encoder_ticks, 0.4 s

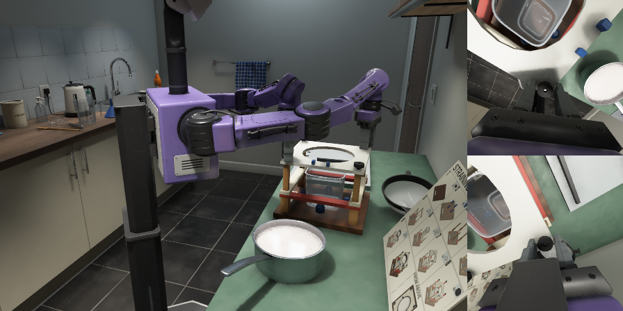R joints 94 20 101 49 39 128 42, 653 -191 216, 0 0 -100, 86 51 0, 38. L joints 90 -18 106 77 -44 -133 -57, 346 -193 216, 0 0 -100, -34 -94 0, 38. Torso joints 763. Base. Camera -156 -1123 578, 31 89 -32, 94 -33 -2
3122,2281,3202,2606,2489,3508,2526,38,3076,1849,3252,2921,1543,533,1400,38,763,0,0,2048

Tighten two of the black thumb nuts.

3146,2284,3149,2606,2554,3479,2164,38,3168,1867,3178,2919,1574,659,1696,38,763,0,0,2048
